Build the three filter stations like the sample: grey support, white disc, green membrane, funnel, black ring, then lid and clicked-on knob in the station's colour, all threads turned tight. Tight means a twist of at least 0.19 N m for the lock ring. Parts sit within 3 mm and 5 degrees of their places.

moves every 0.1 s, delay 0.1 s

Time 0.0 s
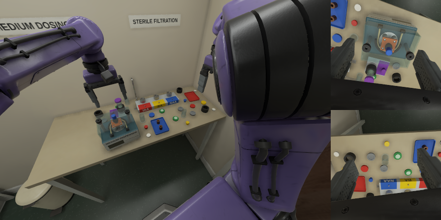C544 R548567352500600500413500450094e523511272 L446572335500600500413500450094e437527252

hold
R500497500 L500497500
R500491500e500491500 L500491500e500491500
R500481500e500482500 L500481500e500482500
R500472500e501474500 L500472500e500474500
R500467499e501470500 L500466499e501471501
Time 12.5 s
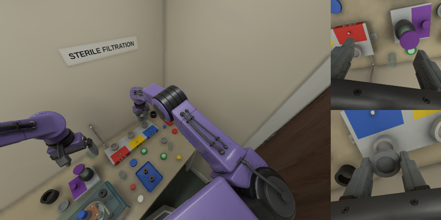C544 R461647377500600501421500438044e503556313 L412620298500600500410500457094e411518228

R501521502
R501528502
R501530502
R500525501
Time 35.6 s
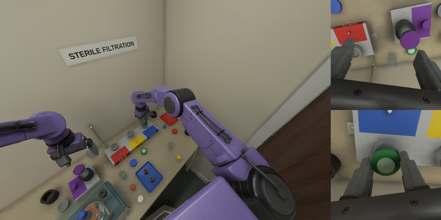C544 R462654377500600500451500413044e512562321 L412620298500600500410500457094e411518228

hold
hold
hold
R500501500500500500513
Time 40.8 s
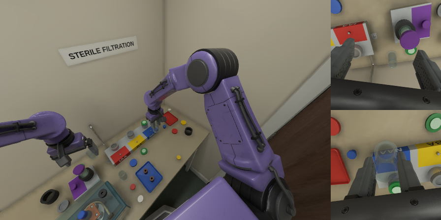C544 R483639359500600500430500428035e526529309 L412620298500600500410500457094e411518228

R442482549
R451485541
R463489531
R478493519
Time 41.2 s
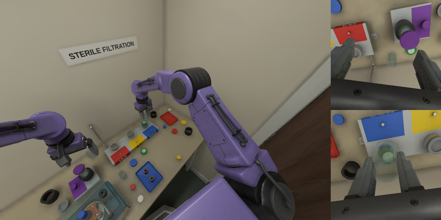C544 R466634373500600499430500428035e517542315 L412620298500600500410500457094e411518228

hold
hold
hold
hold
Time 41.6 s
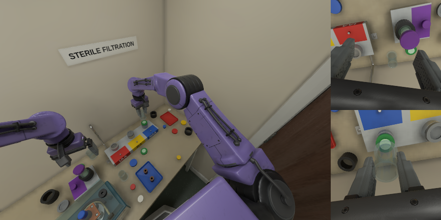C544 R462632377500600500430500428035e513548317 L412620298500600500410500457094e411518228

hold
R500512502
R500523503
R500532503
R500532502
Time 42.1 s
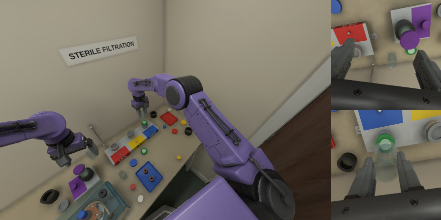C544 R462635377500600500430500428035e513550318 L412620298500600500410500457094e411519228

R500526501
R500518500
R500510500
R500505500
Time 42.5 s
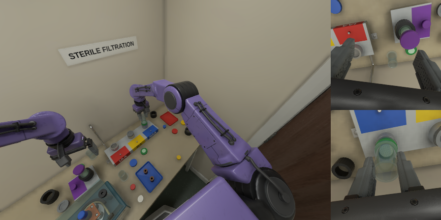C544 R462644377500600500430500428035e512555319 L412620298500600500410500457094e411518228

hold
hold
hold
hold
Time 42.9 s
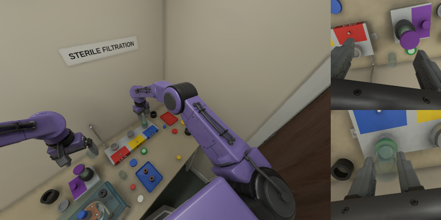C544 R462645378500600500430500428035e512556319 L412620298500600500410500457094e411518228

R500500499500500500513
hold
hold
hold
hold
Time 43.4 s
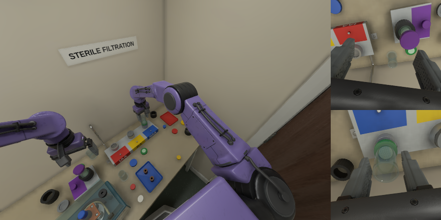C544 R462645377500600500430500428048e512556319 L412620298500600500410500457094e411518228

hold
R502484498500501500500
R506471493500502500500
R517466479500505500500
R529475462500508500500
R539492449500510500500
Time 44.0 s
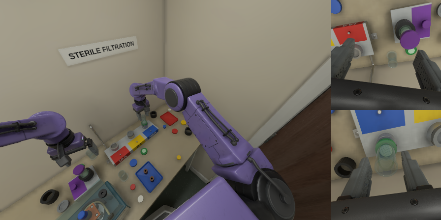C544 R463639375500600500429500430048e513549317 L412620298500600500410500457094e411518228

R545508442500511500500
R547519439499512499500
R546523440499512499500
R540521449499511499500
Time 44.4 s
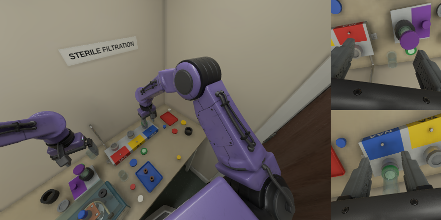C544 R475639360499600501422500438048e519532309 L412620298500600500410500457094e411519228

R531516461500508500500
R519510476500505500500
hold
hold
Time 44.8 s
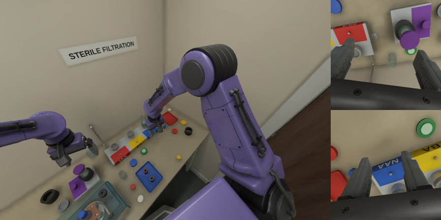C544 R485644347500600501416500445048e521526304 L412620298500600500410500457094e411519228

hold
hold
hold
B500500501
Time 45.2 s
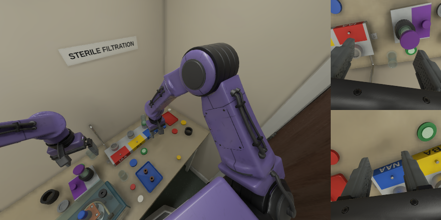C544 R487645345500600501415500447048e521525303 L412620298500600500410500457094e411518228

B503500510
B507500526
R499500500 L499501500 B511500546
B514501563
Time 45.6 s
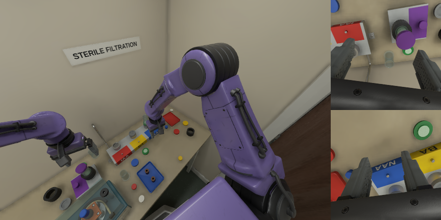C544 R486645345499600501415500447048e520525304 L412619298500600500410500457094e410519229

R496500499 L496501499 B517501572
L497500498 B518501574
B516501569
B513501559
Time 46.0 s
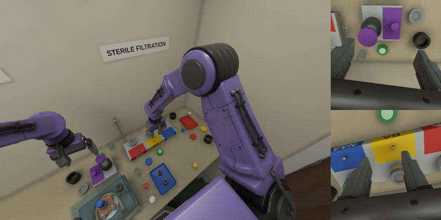C544 R487645345500600501415500447048e524525302 L412620298500600500410500457094e412518229

B509501541
L502499500
R502499500
R503500500 L504499501
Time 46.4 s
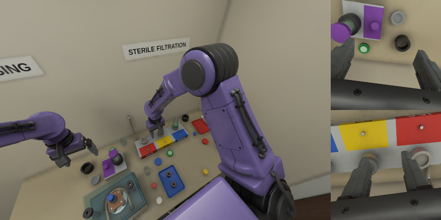C544 R487645345500600501415500447048e522525303 L412620298500600500410500457094e412518228

R503500501
L501500501
hold
hold
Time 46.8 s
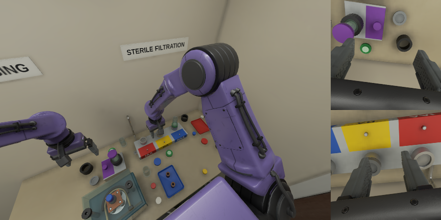C544 R486645345500600501415500447048e521525303 L412620298500600500410500457094e411518228

hold
hold
R508488508
R516476517501501501500
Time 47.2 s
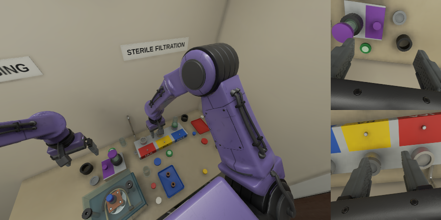C544 R487645345500600501415500447048e521525303 L412620298500600500410500457094e411519228

R529467531
R539466541501502501528
R547470550502502501500
R551475555502502501500
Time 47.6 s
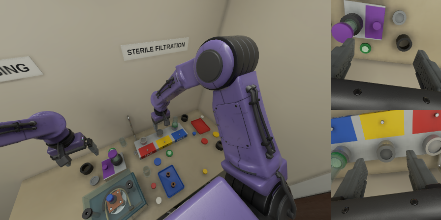C544 R495636354499600502415500448076e529522304 L412620298500600500410500457094e411519228

R553484557502502501500
R554491558502502501500
R555497558503502501500
R555501558503502501500
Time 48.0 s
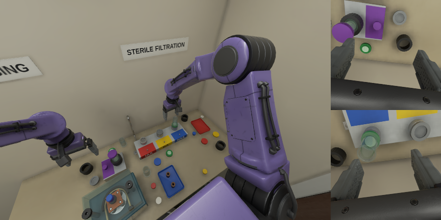C544 R511630371497600504414499449076e540523309 L412620298500600500410500457094e411518228

R553511556503502501500
R549523552503502501500
R542541545
R536555538502502500500
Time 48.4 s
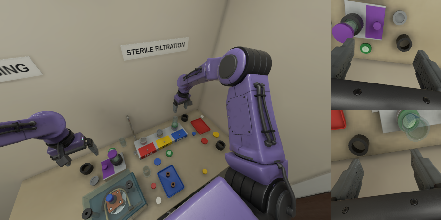C544 R527634388496600506413499451076e548531317 L412620298500600500410500457094e411519228

R531564532502502500500
R527567529
R521560523502501501500
R515549517
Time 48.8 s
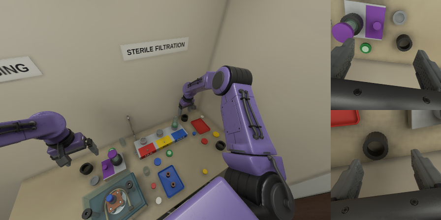C544 R537653399496600507412500452076e552546327 L412620298500600500410500457094e411518228

R509531509
R503516504
hold
hold
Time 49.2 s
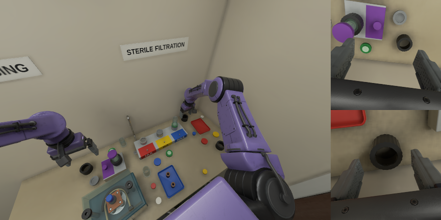C544 R540663402495600508412499453076e553557331 L412620298500600500410500457094e411518228

hold
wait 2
R500500500
R500506500
R499516501
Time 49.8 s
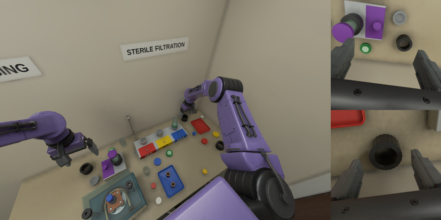C544 R540663402495600508412499453076e553557331 L412620298500600500410500457094e411518228

R499524501
R500525501
R500519501
hold
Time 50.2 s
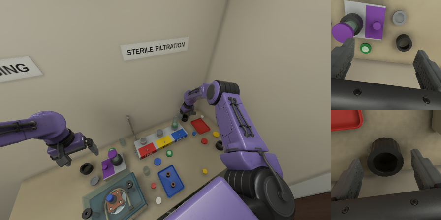C544 R540668402495600508412500453076e552562333 L412620298500600500410500457094e411518228

hold
hold
R500500500500500500469
hold
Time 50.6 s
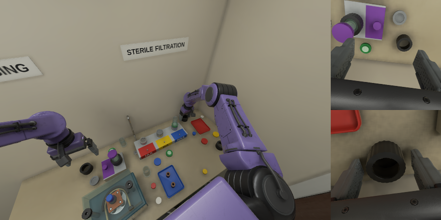C544 R540671402495600508412499453076e552564333 L412620298500600500410500457094e411519228

hold
hold
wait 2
R500482500
R499462499
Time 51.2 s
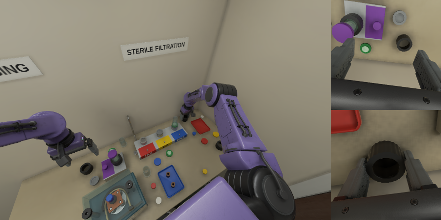C544 R540671402495600508412499453055e552564333 L412620298500600500410500457094e411519228

R494443493500497500500
R488433484500492500500
R481432473500487499500
R475434465500483499500
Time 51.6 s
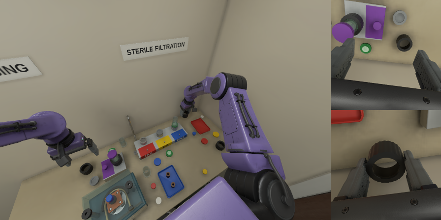C544 R538655400494599509414500449055e553553330 L412620298500600500410500457094e411519228

R470437460500481499500
R468440458499479500500
R465446454499477500500
R463454451499475500500
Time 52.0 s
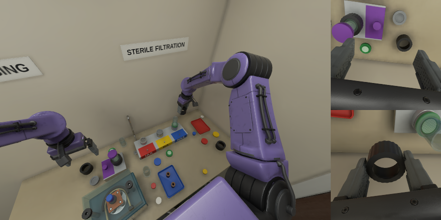C544 R529636389493599508426500433055e554535320 L412620298500600500410500457094e411519228

R465465453499477500500
R470475460499480500500
R479486473499486500500
hold
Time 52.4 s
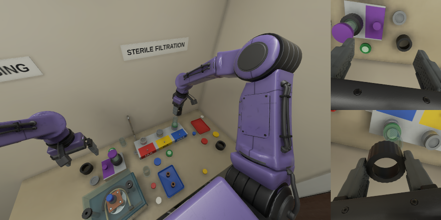C544 R520626377492599506441500419055e555524311 L412620298500600500410500457094e411519229

hold
hold
R500499499
R500499499
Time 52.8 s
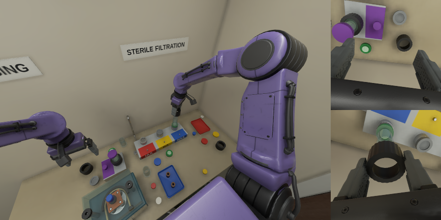C544 R517624373491600505447500415055e555522309 L412620298500600500410500457094e411518228

R500502499
R499518501
R498535502
R498547502
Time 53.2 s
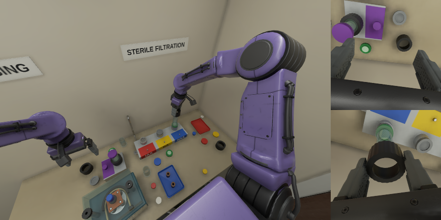C544 R517626373492600505447500415055e555523310 L412620298500600500410500457094e411519229

R498549501
R499541500
R500533499
R500528499
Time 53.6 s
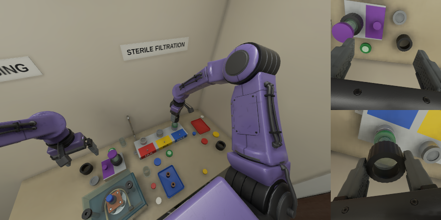C544 R516640373492600505447499415055e551529315 L412620298500600500410500457094e411518228

R500526499
R500522499
R500516502
R500505502
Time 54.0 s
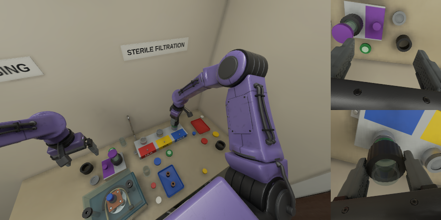C544 R516647373492600505447500415055e549533320 L412620299500600500410500457094e411519229

hold
hold
R500500500502500502500
R500500501503500504500
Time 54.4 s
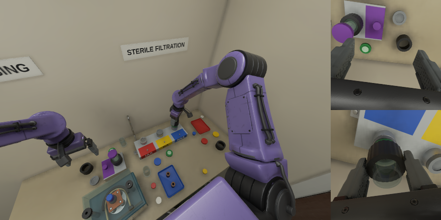C544 R516648373491600505447500415055e549533320 L412620298500600500410500457094e411519229

R499500501504500506500
R499500500504500506500
R500501500503500505500
R500501500
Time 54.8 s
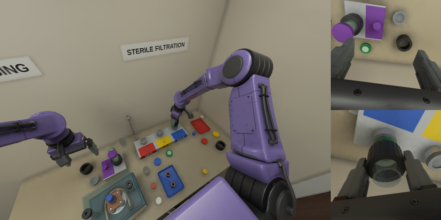C544 R516648373486599509447500415055e552533319 L412620298500600500410500457094e411519228

hold
hold
hold
hold
hold
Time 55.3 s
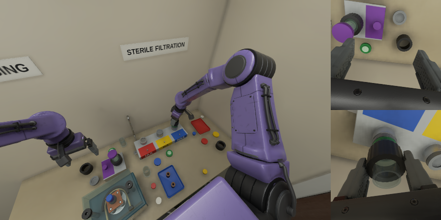C544 R516649373484598510447500415055e554533319 L412620298500600500410500457094e411519228

R501510499500500500504
R502519499
R502523499
R501520499
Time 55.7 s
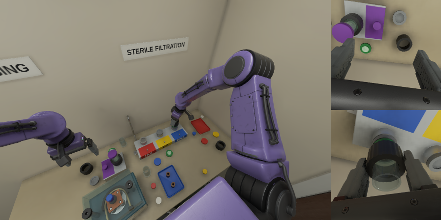C544 R516650373484598510447500415055e554534320 L412620298500600500410500457094e411519228

R501514500
R500509500
R500505499
hold
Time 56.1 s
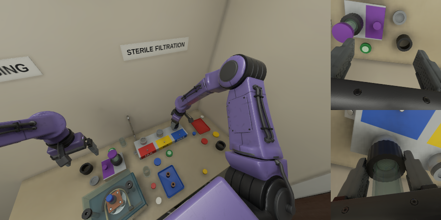C544 R517656373484598510447500415055e553537322 L412620298500600500410500457094e411518228

R500501500
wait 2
R501500500500500500513
R501500500500500499500
R501500500498500496500
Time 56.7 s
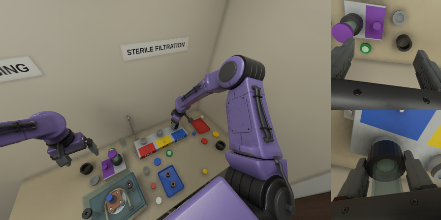C544 R516656373484598509447500415063e553537322 L412620298500600500410500457094e411519228

R501500499495500491500
R501500499493500488500e477505503
R500501499492497487496
R500501499495480489500
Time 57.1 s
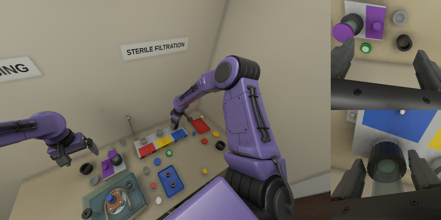C544 R517657373491599506447500415068e548538323 L412620298500600500410500457094e411519228

R501501500497459493500
R501500500499442497500
R501500500500434499500
R501500500500432500500
